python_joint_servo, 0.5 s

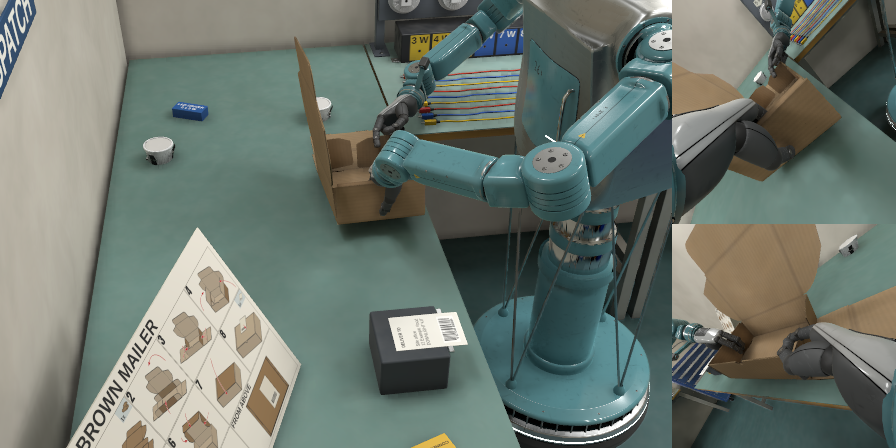R joints -17 53 -11 111 135 -27 -8, 364 -197 834, 0 98 -18, 98 -3 -21, 0, tips 33 78 94, 27 109 122, 6 40 63. L joints 79 31 -88 88 100 -48 -50, 492 41 833, 6 -6 -100, 6 100 -6, 5, tips 15 -42 122, 20 -62 124, 4 -63 124. Torso joints 271. Base. Camera 914 1274 1753, -21 -78 -59, -96 27 -1
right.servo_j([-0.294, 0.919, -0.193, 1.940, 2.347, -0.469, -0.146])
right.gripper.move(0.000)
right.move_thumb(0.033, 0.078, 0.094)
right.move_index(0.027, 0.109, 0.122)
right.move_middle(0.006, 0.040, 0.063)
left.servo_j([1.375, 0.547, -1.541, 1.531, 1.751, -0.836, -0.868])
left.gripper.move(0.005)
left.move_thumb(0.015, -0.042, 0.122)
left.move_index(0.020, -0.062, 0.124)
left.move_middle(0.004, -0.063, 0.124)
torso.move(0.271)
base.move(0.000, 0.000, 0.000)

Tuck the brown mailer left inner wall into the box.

right.servo_j([-0.283, 0.928, -0.218, 1.933, 2.347, -0.465, -0.121])
right.move_thumb(0.033, 0.078, 0.095)
right.move_index(0.021, 0.109, 0.122)
right.move_middle(0.006, 0.040, 0.064)
left.servo_j([1.357, 0.622, -1.461, 1.560, 1.850, -0.871, -0.953])
left.gripper.move(0.000)
left.move_thumb(0.017, -0.044, 0.121)
left.move_index(0.020, -0.058, 0.123)
left.move_middle(0.004, -0.061, 0.124)
